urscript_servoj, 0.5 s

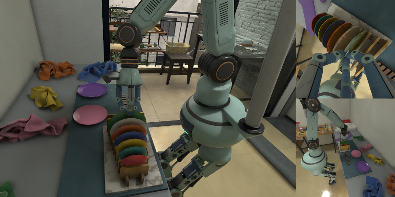R joints -3 5 127 36 42 66, 352 121 168, 4 40 -92, 0 -92 -40, 0, tips 0 -10 145, 5 4 146, -5 4 146. Torso joints 243. Base. Camera 439 627 548, -24 -81 -53, -97 23 9
servoj([-0.0586, 0.0800, 2.2097, 0.6234, 0.7248, 1.1544])
rq_move(255)
set_thumb([0.000, -0.010, 0.145])
set_index([0.005, 0.004, 0.146])
set_middle([-0.005, 0.004, 0.146])
set_torso([0.243])
set_base([0.000, 0.000, 0.0000])

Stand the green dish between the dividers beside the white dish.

servoj([-0.0597, 0.0796, 2.2088, 0.6232, 0.7257, 1.1563])
rq_move(213)
set_thumb([0.000, -0.022, 0.146])
set_index([0.017, 0.010, 0.147])
set_middle([-0.016, 0.010, 0.146])
set_base([0.000, 0.000, -0.0002])
